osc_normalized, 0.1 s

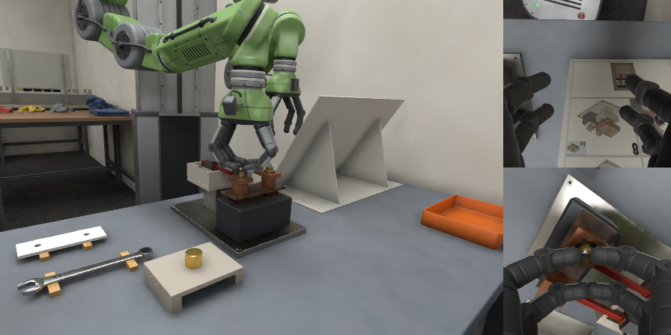R 458 -18 122, 0 0 -100, -69 -72 0, 7, tips 19 -12 130, 18 11 131, -18 6 128, -18 -6 128. L 249 190 168, 0 -1 -100, -20 98 0, 72, tips 18 44 146, 18 -44 147, -18 -44 147, -18 44 147. Base. Camera 948 -262 271, -86 45 -25, 46 89 5

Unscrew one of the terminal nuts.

[-0.010, -0.021, -0.003, 0.000, -0.003, 0.328, 1.00, 0.000, 0.000, 0.000, 0.000, 0.000, 0.000, 0.000, 0.000, 0.000, 0.000, 0.000, 0.000, 0.000, 0.000, 0.000, 0.000, 0.000, 0.000, -0.15, 0.000, 0.000, 0.000, 0.000, 0.000, 0.000, 0.000, 0.000, 0.000, 0.000, 0.000, 0.000, 0.000, 0.000, 0.000]
